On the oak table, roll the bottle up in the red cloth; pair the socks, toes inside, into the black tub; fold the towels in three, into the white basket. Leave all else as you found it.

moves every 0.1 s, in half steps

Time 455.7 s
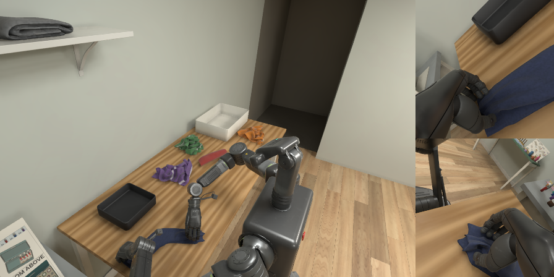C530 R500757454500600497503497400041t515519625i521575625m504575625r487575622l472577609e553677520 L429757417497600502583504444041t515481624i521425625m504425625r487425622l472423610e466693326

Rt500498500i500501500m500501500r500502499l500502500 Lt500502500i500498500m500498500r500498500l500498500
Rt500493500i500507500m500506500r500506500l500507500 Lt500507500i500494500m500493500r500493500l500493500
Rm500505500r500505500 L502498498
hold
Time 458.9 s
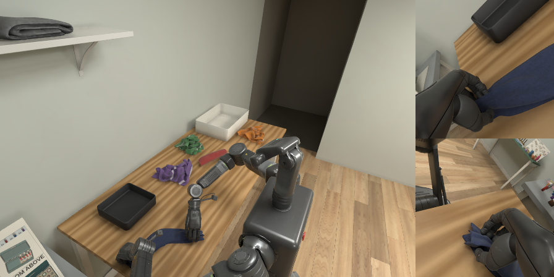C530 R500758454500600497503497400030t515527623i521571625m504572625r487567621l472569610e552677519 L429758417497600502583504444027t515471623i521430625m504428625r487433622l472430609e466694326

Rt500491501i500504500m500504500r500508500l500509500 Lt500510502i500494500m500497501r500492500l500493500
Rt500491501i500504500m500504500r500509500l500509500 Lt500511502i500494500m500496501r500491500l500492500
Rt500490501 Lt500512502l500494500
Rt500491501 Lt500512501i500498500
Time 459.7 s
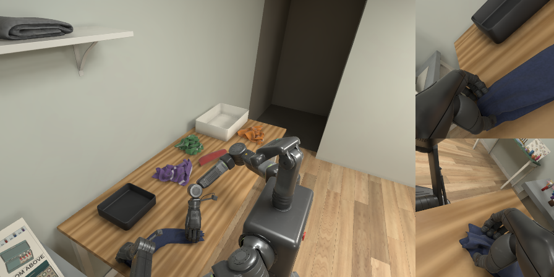C530 R500758454500600497503497400042t515519624i521575625m504576625r487575622l472577610e552677519 L429758417497600502583504444042t514482624i521424625m504424626r487425622l472424609e466694326

Rt501518497i500492499m500496499 L504508496t501497500i500501500m500501500r500504500l500503500
Rt502524494i500489498m500494498 Lt501489498i500505499m500504499r500503500l500503500
Rt501515497m500495499r500497500l500497500 Lt502483496i499509499m500505499r500503500
Rt500502500i500497500r500496500l500496500 Lt501487498i500507499l500503500
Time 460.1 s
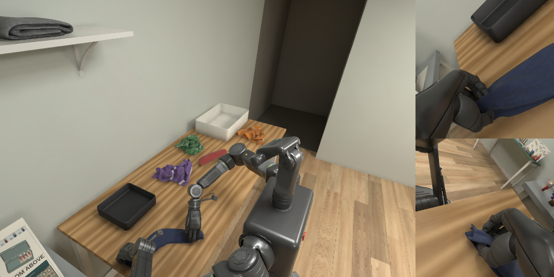C530 R500759454500600497503497400013t516540620i521565623m504570623r487570621l472572610e552678519 L430758416497600502583503444023t515469622i521432624m504429624r487430622l472428609e466694326

Rt499488504i500504502m500500502r500495500l500495500 Lt501495500i500503500m500503500r500503500l500503500
Rt499486504r500495500l500495500 Lt500503502r500504500l500504500
Rt499490503m500500501 Lt500505502m500501501l500504500
Li500500501r500503500l500503500
Rt500494501r500501500l500501500 Lt500507502i500499501r500500499l501500500
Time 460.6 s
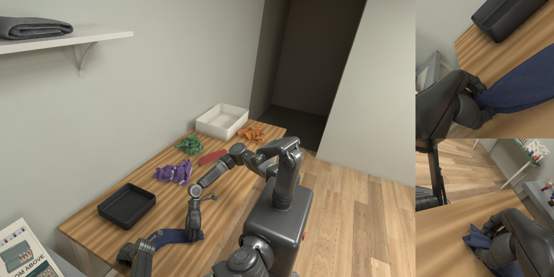C530 R500758454500600496503496400024t515531623i521569625m504570625r487565621l472567610e552678519 L429758417497600502583504444020t516467622i521432625m504431625r487435622l472433609e466694325

Rt500492501i500502500m500502500r500505500l500505500 Lt499510502i500497501m500498500r500496500l500496500
Rt500491501i500503500r500508500l500508500 Lt499512502i500496500m500497500r500493500l500493500
Rt500491501i500503500 Lt499512502i500496500
Rt500491501i500503500 Lt500511502r500496500
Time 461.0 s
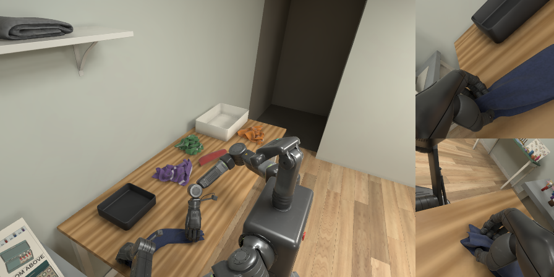C530 R500758454500600497503497400031t515526623i521572625m504572625r487572622l472574610e552677519 L429758417497600502583504444029t515473623i521428625m504428625r487428622l472426609e466694326

Rt500493501i500499500m500499500r500499500l500499499 Li500501500m500501500r500501500l500501500
Lt500508501r500501500l500501500
Rt500502500i500497500r500495500l500496500 Lt500508501
Rt501511498i500495499m500498499l500496500
Rt502520495i500490498m500495499r500496500 Lt500502501i500502500m500502500r500502500l500502500
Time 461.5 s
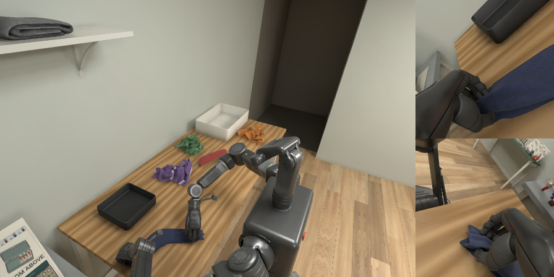C530 R500759454500600497503497400025t516530623i521568625m504570624r487568622l472570609e552677519 L429758417497600502583504444031t514476624i521430625m504429625r487429622l472427609e466694326

Rt503530489i499484495m500492497l500497500 Lt501495500i500503500r500505500l500505500
Rt502523491m500492498r500497500l500497500 Lt502479494i500511497m500506498r500505500
Rt500507499i500494499m500495500r500496500l500496500 L504506496t504465487i499518495m500510497r500505500l500505500
Rt499497502i500499500m500500501 L502506498t504472489i499515495r500504500l500504500
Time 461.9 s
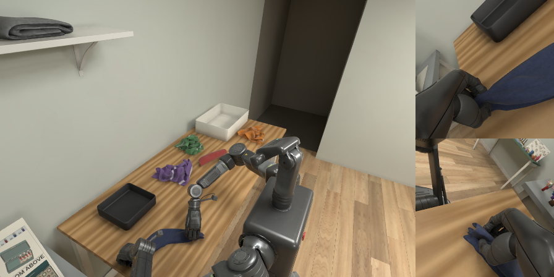C530 R500759454500600496503496400003t517544619i521561623m504563623r487564622l472566609e552678519 L430759416497600502583503444004t516457619i521439623m504437623r487435622l472433609e467694325

Rt499493503i500500501m500501501r500496500l501497500 Lt501491497i500506499m500505499r500504500l500504500
Rt499494503i500500501m500500501r500496500l501496500 Lt500499501i500504500m500502501r500504500l500504500
Rt499495502 Lt500501501i500503500m500501501
Rt499494502i500502501m500501501r501500500l500499500 Lt500504502i500501500m500500501r500501500l500501500
Rt499491502i500504501m500502501r500504500l500504500 Lt499509503i500497501m500498501r500497500l500497500
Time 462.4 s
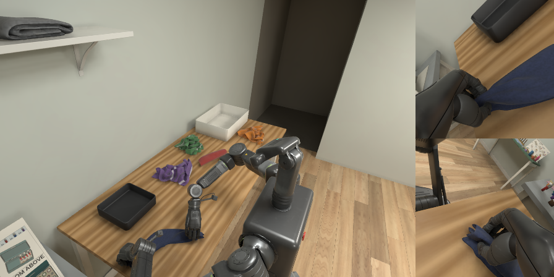C530 R500759454500600496503496400009t516538622i521561624m504563624r487560622l473562609e552678519 L430759416497600502583504444005t516459621i521440624m504438624r487439622l472437609e467694325

Rt499489502i500506501m500503501r500506500l500507500 Lt499513503i500494501m500496501r500494500l501494500
Rt500489502m500503501r500505500 Lt499513503
Rt500490502i501504501 Lt499513503i501495501m500496501
Rt500495501r500499500l500498500 Lt500507502i501500500m500500501r500501500l500501500
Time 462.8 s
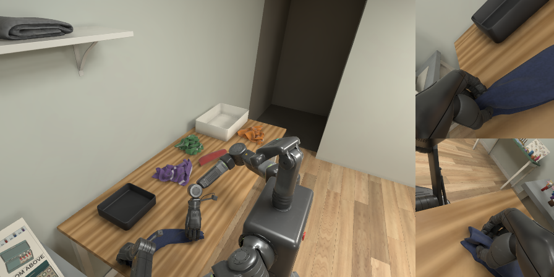C530 R500758454500600496503496400020t515531623i521566625m504566625r488566622l473569609e552677519 L430758417497600502583504444018t515467623i521434625m504434625r487433622l473431609e467694325

Rt500503500i500497500m500499500r500494500l500494500 Lt500498501i500502500m500502500r500506500l500506500
Rt501511498i500493498m500496499 Lt501490498i499506499m500504499
Rt502518495i499490497m500494498 L504506498t502485496i499508498m500505498
Rt502521492i499489496m500493498 Lt502484495i500508498m500505498r500503500l500502500
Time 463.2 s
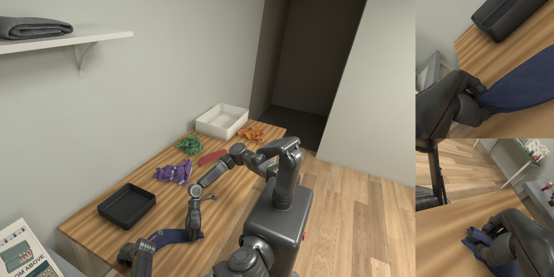C530 R500759454500600497503497400007t516540622i521560624m504563624r488561622l473563609e552678519 L430758416497600502583504444008t515461622i520438624m504437625r487439622l473437609e467694325

Rt502519492i499489497m500494498r500498500l500498500 Lt502487495i500508497m500505498l500502500
Rt502514494i500491497 Lt501492497i500506498m500504499
Rt503523488i500486495m501493498l500498500 Lt502484492i500511496m500506498r500502500l500502500
Rt503523489i500486495r500498500l500498500 Lt502481491i499512496m500507498
Rt504529484i499482493m501491497 L504502498t504472484i499517493m500509496
Rt504530482i499481492m500491496r500498500l500498500 Lt504471482i499519492m500510496l500501500
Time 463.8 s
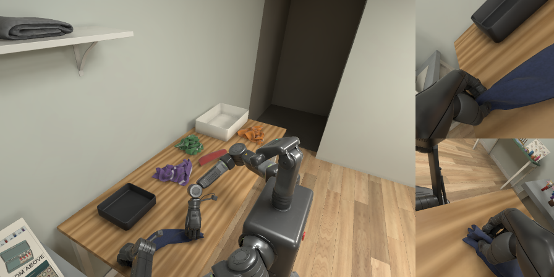C530 R500759454500600496503496400002t516543621i521560624m504560624r488558622l472560609e552678519 L430759417497600502583504444001t516456621i520440624m504440624r487442622l473440609e467694325

Rt504531481i499479491m500489496r500498500l500498500 Lt505470482i500520492m501510496r500501500l500501500
Rt505531481r500498500 Lm501511496
Lr500501500l500501500
Rt505532481i500478491r500498500l500499500 Lt504469481i496520491m500512495r500502500l500502500
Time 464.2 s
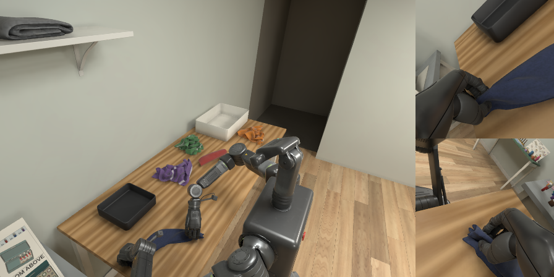C530 R500759454500600496503496400001t516543621i520560624m504559624r487557622l472558609e552678519 L430759416497600502583504444000t517456621i525441624m504440624r487443622l473441609e467694325

Li495521491
Ri501477491m501489496l500499500
Rt505531481 Lm501512495l500501500
Rm501489495r500499500l500499500 L502502498t505469481r500501500
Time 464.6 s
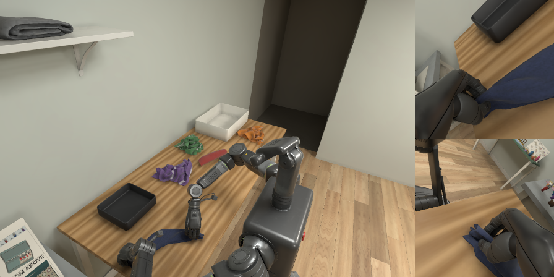C530 R500759454500600496503496400000t516545621i518561625m504558625r487555622l472557609e552678519 L430759416497600503583504444000t516455621i520440625m504440624r487445622l472443609e467694325

Rt505532481i501476490
Rm500489495l500499500 Li500523490
Rt503532480r500499500 Lm500512495
Rm500490496r500498499l500499500
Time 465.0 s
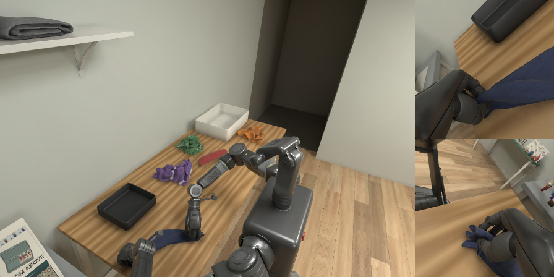C530 R499758454500600496503496400000t519547621i530559625m504556624r487555622l472556609e552678519 L430759416497600503583504444000t515455621i517440624m504440624r487445622l472443609e467694325

Rm501490496l500499500
Rt503530481i489480491l500498500
hold
Ri489481492m501489495r500499500
R500496500m501488495r500498500
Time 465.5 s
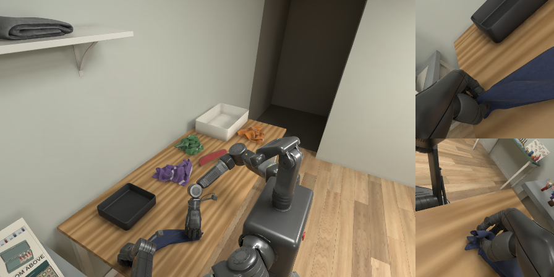C530 R500759454500600496503496400000t517549620i531556625m504557624r487553621l472554609e552678519 L430758417497600503583504444000t514455621i516440624m503441624r487445622l472443609e467694325

R496488500t504530481 L502500498498502500500
R490478500t504530481i490479491 L502498498498504500500
R486470498i490478490m501487494l501499500 L502496498498506500500
R484464498i492476489r500499500 L502494498500506500500
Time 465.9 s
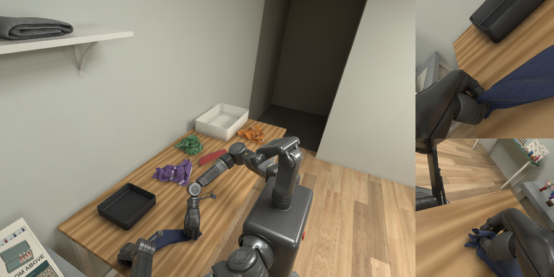C530 R498755454500600496503496400000t515551620i524561627m503558626r487552622l472554609e552676519 L430758416497600502582504442000t514455621i516440624m503441625r487445622l472443609e467694325

R482462498i496472487 L502492498500508500500
R480462498 L502492500500508500500
R480464498 L502492502500508500500
R478468500e486482492 L502494502500508500500
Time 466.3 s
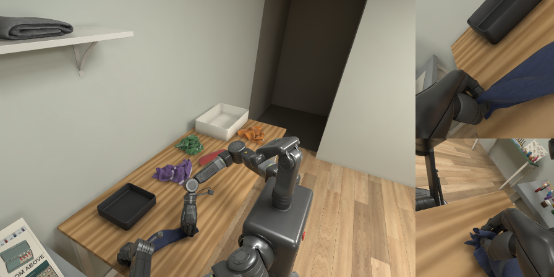C530 R494749454500600497503497400000t515551620i523561627m502558625r487551622l473553609e550673518 L430758416497600502579503438000t514455621i516440625m503441625r487445622l472443609e467693324

R478472500 L502494502500510500500
R476476499 L502494502500510500500
R474476499 L502496500500510498500
R472476499 L502496500498510498500
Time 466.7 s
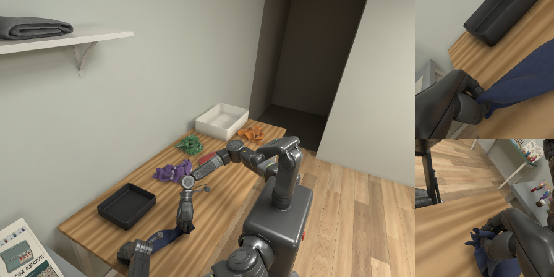C530 R489744454500600497503497400000t515551620i523561627m502558625r487551622l473553609e547671516 L430757416498600502574503433000t514455621i516440625m503441625r487445622l472443609e466692324

R472476499 L502496500498510498500
R470478497 L502494500498510500500
R470478497 L502494500500510500500
R468480497 L502496502500512498500
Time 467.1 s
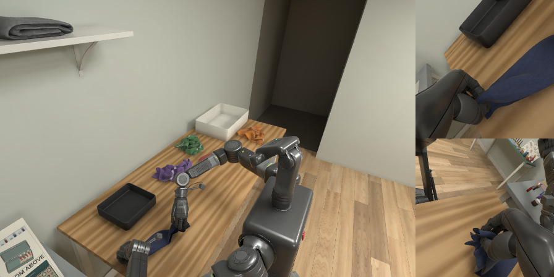C530 R483740453500600496503496400000t515551620i523561627m502558625r487551622l473553609e543670514 L430756416498600501570502428000t515455621i516440625m503441625r487445622l472443609e466690323

R468484497 L502496502498512498500
R468488497e474494479 L502496502498512498500
R470492495 L502496500498510500500e494488504
R470494493 L502498500500510500500
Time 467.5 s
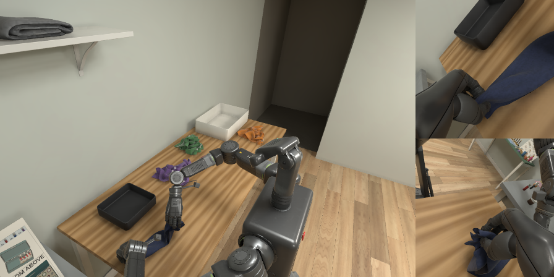C530 R476738452500600496503496400000t515551620i523561627m502558625r487551622l473553609e539669510 L430756417500600500564500423000t515455621i516440625m503441625r487445622l472443609e465689324

R470498491 L502496500500510500500
R470502491 L504498500500512500500
R468504489 L502496500500512500500
R468506487 L502498502500512500500
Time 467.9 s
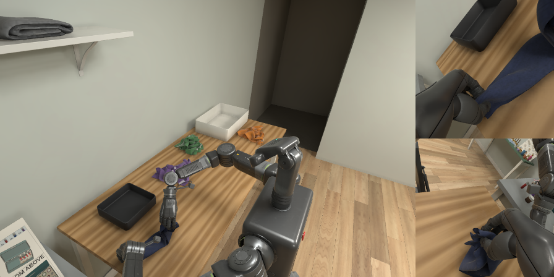C530 R470738450500600497503497400000t515551620i523561627m502558625r487551622l473553609e534671505 L430756416500600500558500419000t515455621i516440625m503441625r487445622l472443609e465687323

R468508487 L502498502500512500500
R470510485 L504498500500512500500
R468510485 L504498500500510500500
R470510485 L502498500500506500500
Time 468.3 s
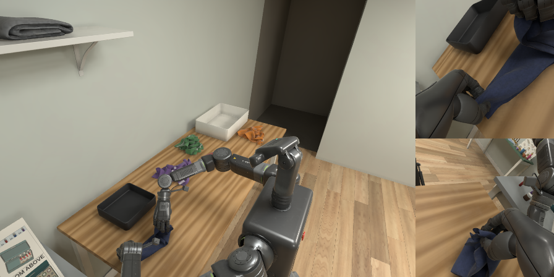C530 R463740448500600496503496400000t515551620i523561627m502558625r487551622l473553609e529674499 L430756416500600500552500414000t515455621i516440625m503441624r487445622l472443609e465687323

R472510487 L502496502500504500500
R474512487 L502496502
R476516487502502502500 L504496502500502500500
R478520484
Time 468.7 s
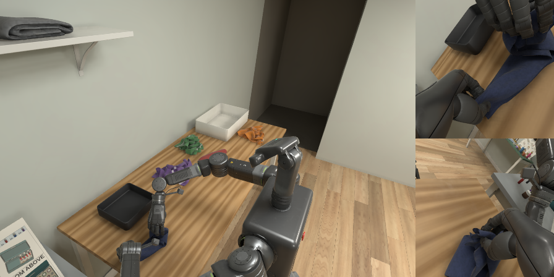C530 R457743445500600497503497400000t515551620i523561627m502558625r487551622l473553609e524677492 L430756417500600500550500413000t515455621i516440625m503441624r487445622l472443609e465687323

R478522484502504500500
R478524484502504500500 L502498500
R480524486504506500500
R482522488504506502500
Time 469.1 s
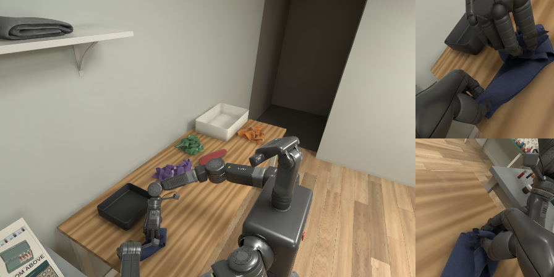C530 R453748442501600498500498400000t515551620i523561627m502558625r487551622l473553609e521680484 L430756416500600500550500413000t515455621i516440625m503441624r487445622l472443609e465687323

R486518490
R492512492502502502500
R498504496
hold
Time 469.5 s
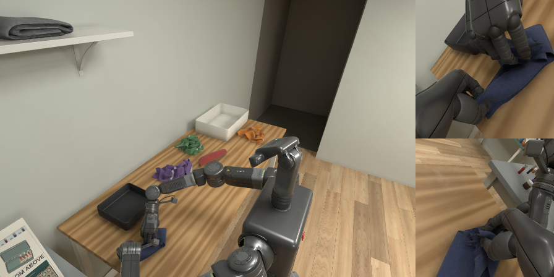C530 R450751440500600500498500400000t515551620i523561627m502558626r487551622l473553609e520682480 L430756416500600500550500413000t515455621i516440625m503441624r487445622l472443609e465687323

hold
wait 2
R504496502
R504496504
hold
